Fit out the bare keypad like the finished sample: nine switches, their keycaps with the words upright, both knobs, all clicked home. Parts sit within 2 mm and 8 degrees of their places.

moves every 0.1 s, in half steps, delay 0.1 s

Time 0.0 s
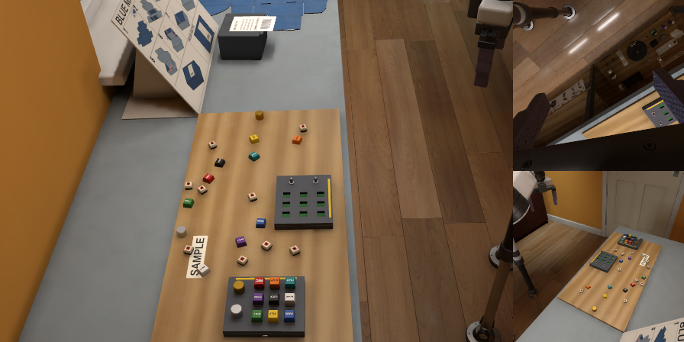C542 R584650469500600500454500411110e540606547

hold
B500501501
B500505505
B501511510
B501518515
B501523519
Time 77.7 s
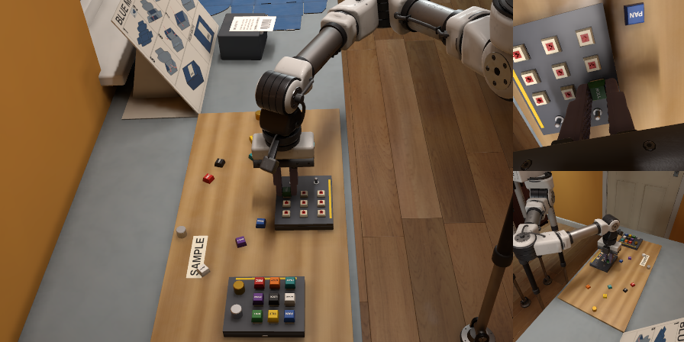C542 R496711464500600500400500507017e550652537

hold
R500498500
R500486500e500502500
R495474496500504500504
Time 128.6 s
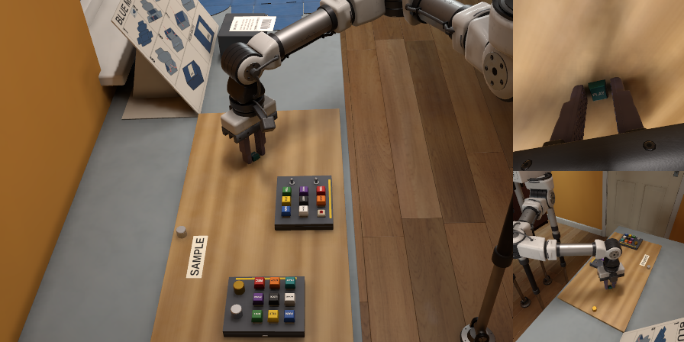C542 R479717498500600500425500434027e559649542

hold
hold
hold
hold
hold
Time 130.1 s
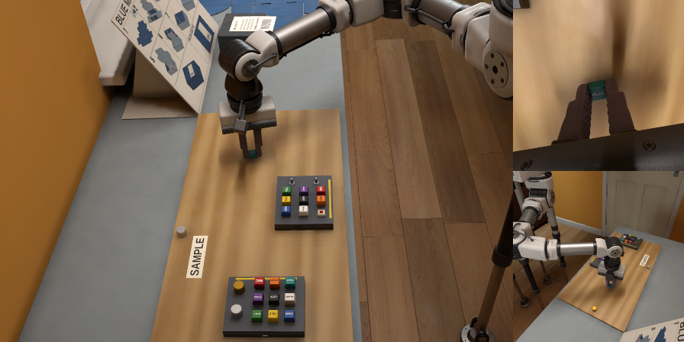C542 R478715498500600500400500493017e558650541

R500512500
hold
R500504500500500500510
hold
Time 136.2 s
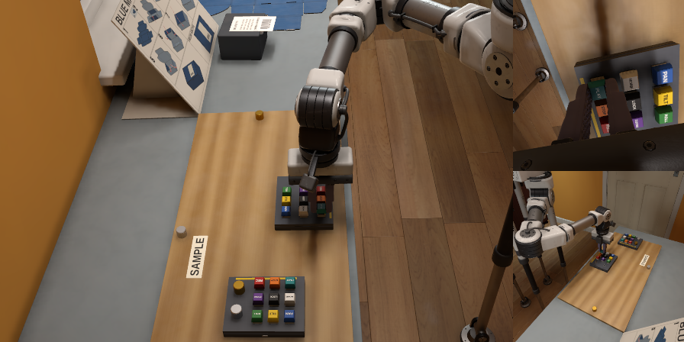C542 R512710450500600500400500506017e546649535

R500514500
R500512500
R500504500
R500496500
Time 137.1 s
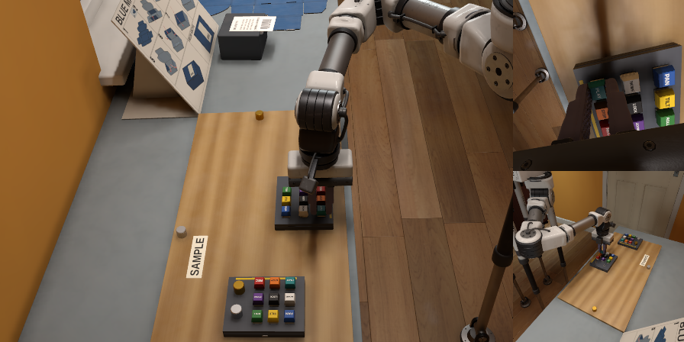C542 R512711450500600500400500506017e546649535

R500498500500500500510
R500500500500500500506
R500500500
hold
hold
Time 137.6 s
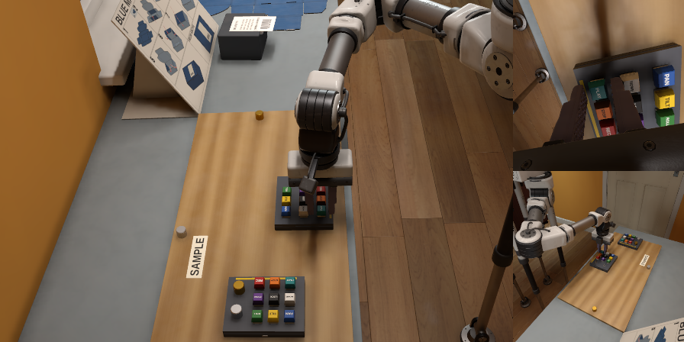C542 R512711450500600500400500506026e546649535

R500498500
R500486500
R494474499500500500504
R463474498
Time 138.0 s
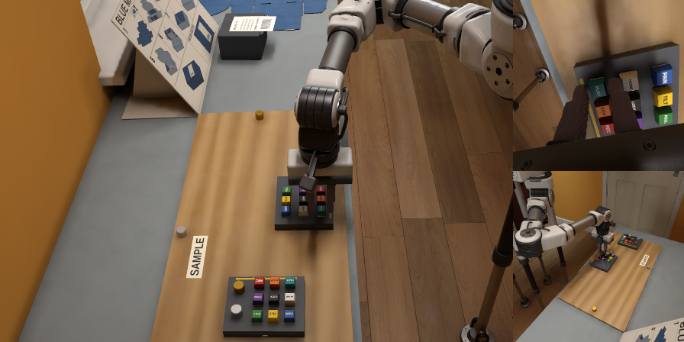C542 R512709450500600500400500506023e546649535

R427482496
R394490494e449496462
R376494494e445498458
R370498493e443502453
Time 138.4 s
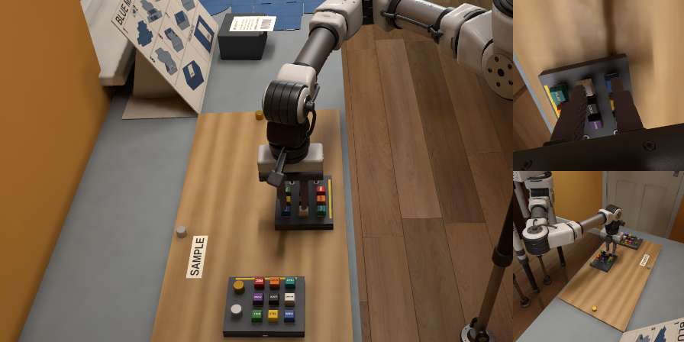C542 R496706449500600500400500506027e540646531

R370502493e443502448
R370506493502500501500
R370510493
R369514495
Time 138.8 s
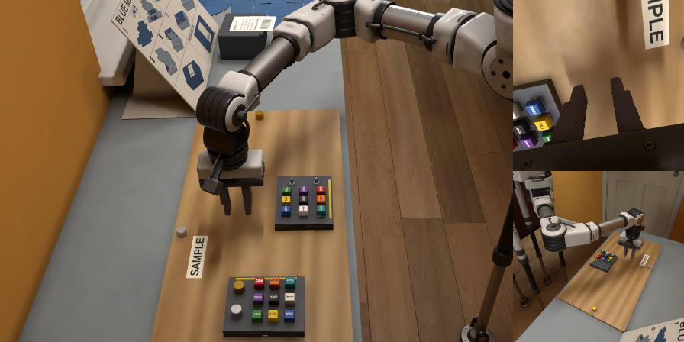C542 R470706448501600500400501506027e528646521

R374520495
R400526496
R431528496
R465520499
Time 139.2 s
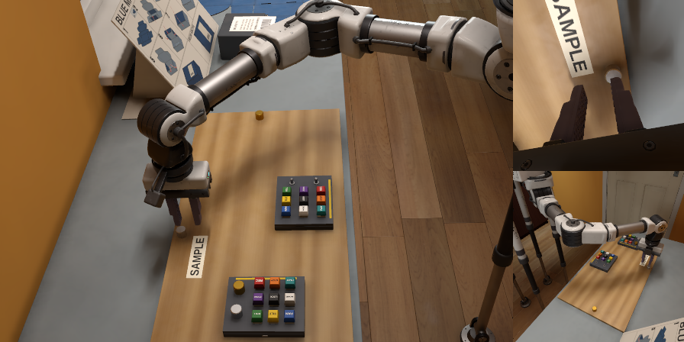C542 R448710447501600500400501506027e517647507

R487510500
hold
hold
hold
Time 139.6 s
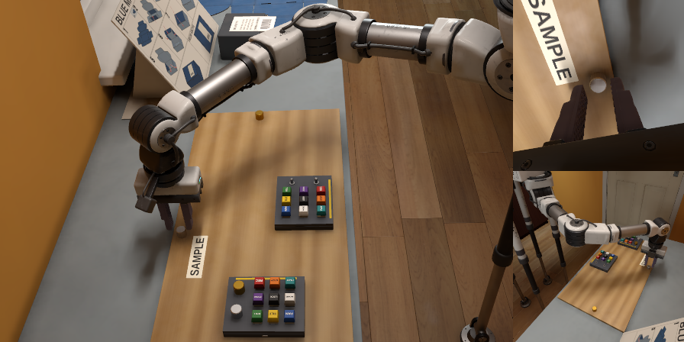C542 R445712446500600500400500506027e515648503

R500514500
R501528498
R501528498
R498514499
R500504500
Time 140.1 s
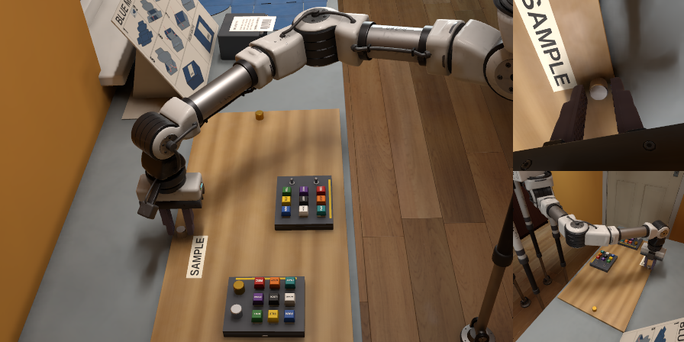C542 R445716446500600500400500506027e515650503

R500502500
R500500500500502500473
hold
R500500500
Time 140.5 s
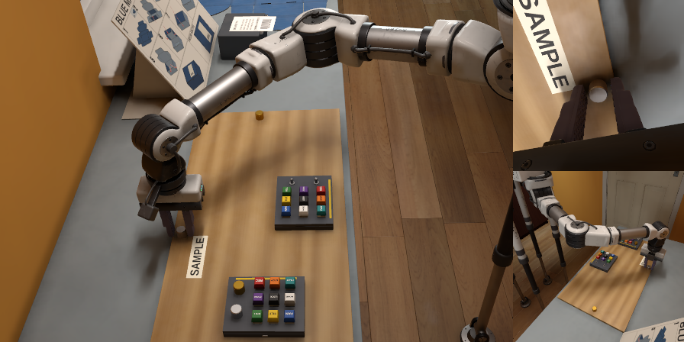C542 R445716446500600500400500507027e515650503

hold
hold
hold
R500498500
R500488500
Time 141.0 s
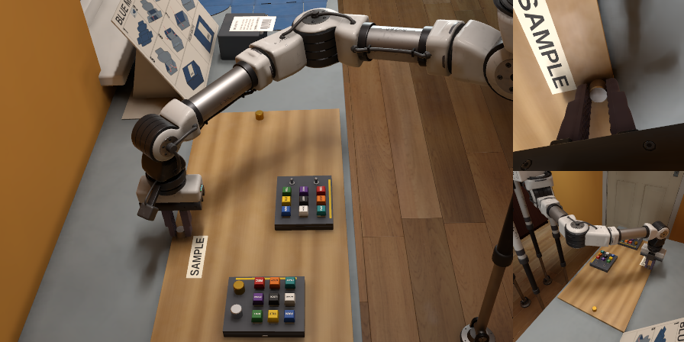C542 R445716446500600500400500507018e515650503

R504476502
R523462511
R549456523
R578460537e548490572
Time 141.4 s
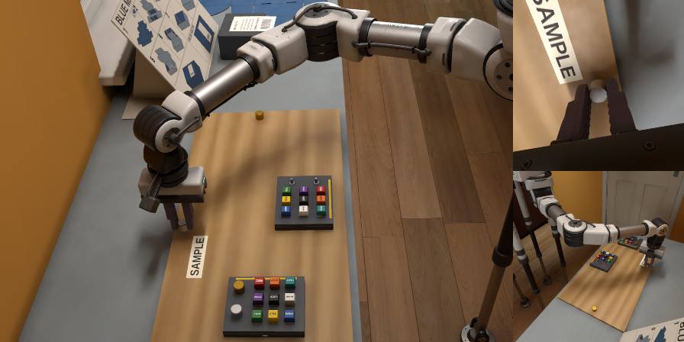C542 R448711448500600500400500507018e516648505

R596470546e562492583
R606482551e572494585
R608486552e578492582
R608492552e582502575
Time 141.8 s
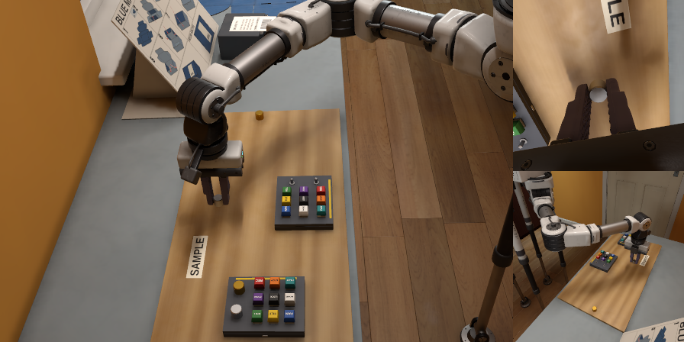C542 R466706457499600500400499507018e528646520

R608494552e588502571
R608500552
R606504551
R588508542
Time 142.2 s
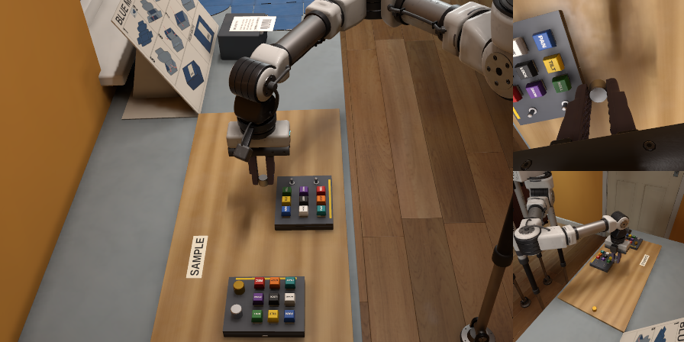C542 R488705467499600500400499507018e545646535

R563510530
R534508516
hold
hold
